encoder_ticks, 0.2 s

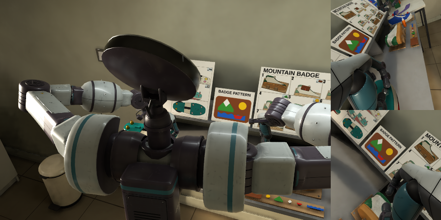R joints 85 81 -87 136 50 -59 55, 507 -299 291, 1 -1 -100, 99 17 1, 9, tips 24 38 133, 26 79 135, 8 55 93. L joints 103 57 -114 113 98 -34 -23, 572 153 212, -1 0 -100, -33 94 0, 0, tips 14 -44 134, 36 -68 136, 9 -56 86. Torso joints 558. Base. Camera -634 -244 1216, 79 26 -56, 24 -97 -10
3019,2975,1053,3600,2613,1371,2679,9,24,38,133,26,79,135,8,55,93,3215,2698,749,3335,3165,1658,1782,0,14,-44,134,36,-68,136,9,-56,86,558,0,0,2048

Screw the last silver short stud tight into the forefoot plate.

3020,2975,1053,3599,2614,1371,2678,9,23,37,134,26,79,135,8,55,92,3214,2696,749,3332,3166,1659,1781,0,10,-43,134,40,-71,136,9,-56,87,558,0,0,2048
